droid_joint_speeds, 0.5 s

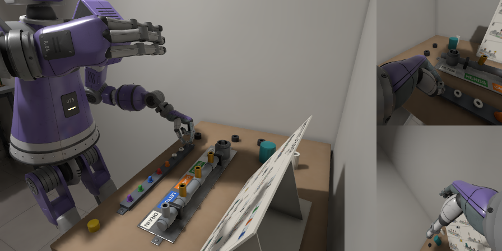R joints 38 57 -9 127 -88 35 -125, 416 -106 1316, 4 97 -24, 95 4 30, 96, tips 15 -12 123, 21 106 124, 4 106 125, -13 107 122. L joints -34 12 25 129 31 -42 42, 266 315 892, 39 -42 -82, -74 -68 0, 6, tips 15 -32 124, 16 -61 125, 6 -44 72, -10 -40 64. Torso joints 528. Base. Camera 712 -427 1356, -46 78 -42, 87 49 -4

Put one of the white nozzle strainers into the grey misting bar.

[0.00, 0.00, 0.00, 0.00, 0.00, 0.00, 0.00, 0.00, 0.000, 0.000, 0.000, 0.000, 0.000, 0.000, 0.000, 0.000, 0.000, 0.000, 0.000, 0.000, 0.41, 0.00, -0.23, 0.35, -0.57, -0.68, 0.54, 1.00, 0.000, 0.000, 0.000, 0.000, 0.000, 0.000, 0.000, -0.001, -0.008, 0.000, -0.002, -0.007, 0.000, 0.000, 0.000, 0.000]
